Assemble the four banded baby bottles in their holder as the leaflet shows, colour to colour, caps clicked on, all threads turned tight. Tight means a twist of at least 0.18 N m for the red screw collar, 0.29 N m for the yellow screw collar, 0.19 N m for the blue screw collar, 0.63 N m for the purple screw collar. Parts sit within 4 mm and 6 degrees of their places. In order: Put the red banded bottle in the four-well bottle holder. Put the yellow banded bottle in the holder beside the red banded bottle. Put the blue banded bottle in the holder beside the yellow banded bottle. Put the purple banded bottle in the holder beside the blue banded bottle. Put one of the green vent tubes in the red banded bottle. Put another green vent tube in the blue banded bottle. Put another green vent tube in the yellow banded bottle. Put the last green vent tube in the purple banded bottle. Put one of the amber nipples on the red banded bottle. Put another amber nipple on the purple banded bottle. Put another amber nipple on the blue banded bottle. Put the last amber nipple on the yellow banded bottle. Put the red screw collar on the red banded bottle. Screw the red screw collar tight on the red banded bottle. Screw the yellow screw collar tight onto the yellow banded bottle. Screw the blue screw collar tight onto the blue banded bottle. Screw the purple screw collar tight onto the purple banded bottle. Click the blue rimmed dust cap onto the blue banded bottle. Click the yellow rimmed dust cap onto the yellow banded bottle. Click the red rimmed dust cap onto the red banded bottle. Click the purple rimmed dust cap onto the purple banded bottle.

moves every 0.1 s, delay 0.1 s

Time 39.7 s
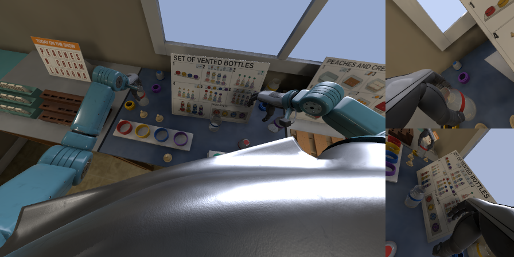C565 R572619324503600502449500586074t515502625i521591626m504591625e626568246 L432628354500600501505501400051t516490624i521425625m504424625e416590262

R550501525503494496500 L468492446e463506452
R547501530503493496500 L469495447e464501452
R541501536503493496500 L472499452
R535502539503493496500 L476503459
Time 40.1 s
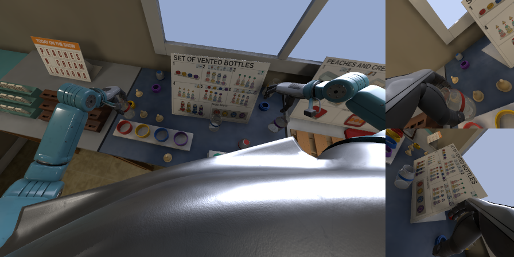C565 R592619336507599507441499581074t515502625i521591626m504591625e630558248 L419625332500600501505501400051t516490624i521425625m504424625e401593242

R526502536503494496500 L483510471
R518501531502495497500 L489514482
R512501527501496498500 L494510491
R510501525502497498500
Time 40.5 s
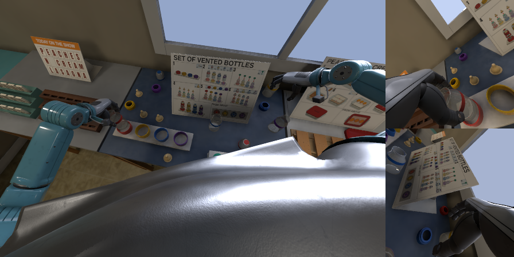C565 R602619351511599511434499575074t515502625i521591626m504591625e631551261 L413628321500600501505501400051t516490624i521425625m504424625e394592228

R510501523502498498500e495497522 L500501500
R510501521501498498500e493515512
R508502522501497498500
R509504527502497498500
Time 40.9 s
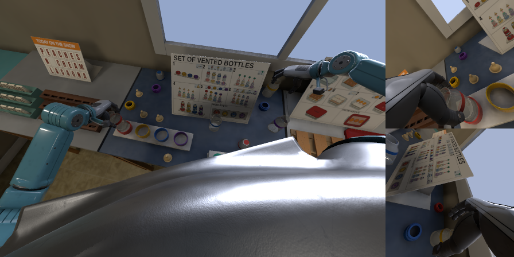C565 R607620360513598513432500573074t515502625i521591626m504591625e629550270 L413629321500600500505500400051t516490624i521425625m504424625e394592227

R510504534502496498500
R511507535502496498500
R509510533502496498500
R506514523502497498500
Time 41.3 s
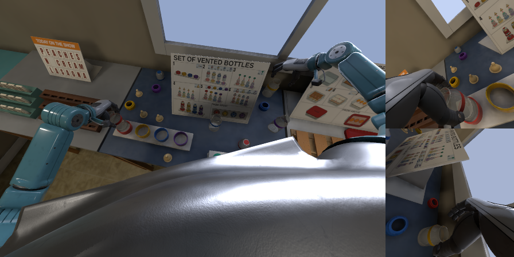C565 R611623374515598516427500569074t515502625i521591626m504591625e620563280 L413629321500600500505500400051t516490624i521425625m504424625e394592227

R503516513501498498500
R502511505
hold
hold
